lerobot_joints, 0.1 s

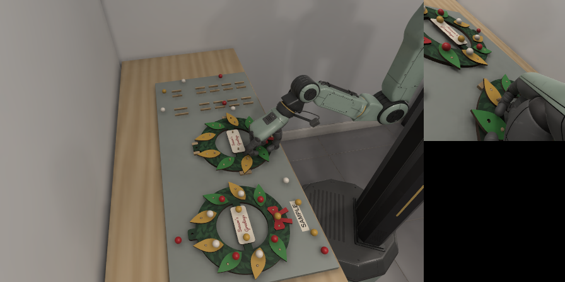R joints -25 -7 123 9 -77 -12, 459 231 889, 4 4 -100, 79 61 6, 18, tips 23 31 129, 23 82 131, 8 53 78, -14 50 70. Torso joints 688. Base. Camera 410 901 1636, 23 -65 -72, -95 -30 -3
{"j1.pos": -24.7, "j2.pos": -6.7, "j3.pos": 123.0, "j4.pos": 9.0, "j5.pos": -76.7, "j6.pos": -11.7, "grip.pos": 15, "thumb_x.pos": 22.6, "thumb_y.pos": 30.6, "thumb_z.pos": 128.5, "index_x.pos": 23.2, "index_y.pos": 81.6, "index_z.pos": 130.7, "middle_x.pos": 8.4, "middle_y.pos": 53.1, "middle_z.pos": 78.2, "ring_x.pos": -13.6, "ring_y.pos": 50.1, "ring_z.pos": 69.5, "t1.pos": 687.8, "forward.pos": 0.0, "left.pos": 0.0, "turn_left.pos": 0.0}

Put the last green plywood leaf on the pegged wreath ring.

{"j1.pos": -24.7, "j2.pos": -7.0, "j3.pos": 122.5, "j4.pos": 9.0, "j5.pos": -75.9, "j6.pos": -11.8, "grip.pos": 2, "thumb_x.pos": 22.6, "thumb_y.pos": 33.0, "thumb_z.pos": 127.3, "index_x.pos": 23.7, "index_y.pos": 78.4, "index_z.pos": 129.0, "middle_x.pos": 8.2, "middle_y.pos": 52.5, "middle_z.pos": 78.5, "ring_x.pos": -13.6, "ring_y.pos": 49.7, "ring_z.pos": 70.0, "t1.pos": 687.8, "forward.pos": 0.0, "left.pos": 0.0, "turn_left.pos": 0.0}
